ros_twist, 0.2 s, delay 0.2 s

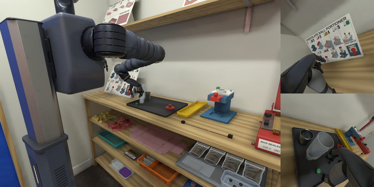R 484 3 78, 0 -1 -100, 57 -82 1, 33, tips 15 23 124, 23 70 125, 6 71 125, -10 40 66, -22 39 59. L 470 319 249, 0 0 -100, -95 -31 -1, 72, tips 15 12 123, 15 -105 123, 6 -44 74, -10 -40 66, -21 -39 60. Base. Camera -290 -613 348, 77 58 -25, 59 -81 -4

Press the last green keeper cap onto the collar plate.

right_twist: {linear: {x: 0.000, y: 0.000, z: 0.000}, angular: {x: 0.00, y: 0.00, z: 0.00}}
right_gripper: {position: 0.033}
right_thumb: {thumb_x: 0.000, thumb_y: 0.000, thumb_z: 0.000}
right_index: {index_x: 0.000, index_y: 0.000, index_z: 0.000}
right_middle: {middle_x: 0.000, middle_y: 0.000, middle_z: 0.000}
right_ring: {ring_x: 0.000, ring_y: 0.000, ring_z: 0.000}
right_little: {little_x: 0.000, little_y: 0.000, little_z: 0.000}
left_twist: {linear: {x: 0.000, y: 0.000, z: 0.000}, angular: {x: 0.00, y: 0.00, z: 0.00}}
left_gripper: {position: 0.072}
left_thumb: {thumb_x: 0.000, thumb_y: 0.000, thumb_z: 0.000}
left_index: {index_x: 0.000, index_y: 0.000, index_z: 0.000}
left_middle: {middle_x: 0.000, middle_y: 0.000, middle_z: 0.000}
left_ring: {ring_x: 0.000, ring_y: 0.000, ring_z: 0.000}
left_little: {little_x: 0.000, little_y: 0.000, little_z: 0.000}
cmd_vel: {linear: {x: 0.000, y: 0.000}, angular: {z: 0.00}}
